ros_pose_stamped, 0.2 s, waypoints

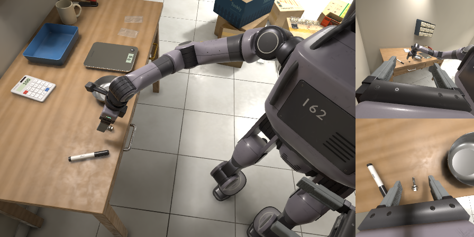R 506 -514 60, 30 -32 -90, -72 -69 1, 70. L 376 61 361, 19 -98 -7, -98 -19 0, 94. Camera 629 10 798, -38 -42 -83, -79 61 5
right_pose: {position: {x: 0.5061, y: -0.5140, z: 0.0603}, orientation: {x: 0.897, y: -0.381, z: 0.205, w: 0.091}}
right_gripper: {position: 0.0700}
left_pose: {position: {x: 0.3758, y: 0.0614, z: 0.3610}, orientation: {x: 0.565, y: -0.464, z: 0.527, w: 0.433}}
left_gripper: {position: 0.0940}

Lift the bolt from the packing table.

right_pose: {position: {x: 0.5187, y: -0.5167, z: 0.0246}, orientation: {x: 0.904, y: -0.366, z: 0.203, w: 0.087}}
right_gripper: {position: 0.0400}
left_pose: {position: {x: 0.3760, y: 0.0612, z: 0.3608}, orientation: {x: 0.565, y: -0.464, z: 0.526, w: 0.434}}
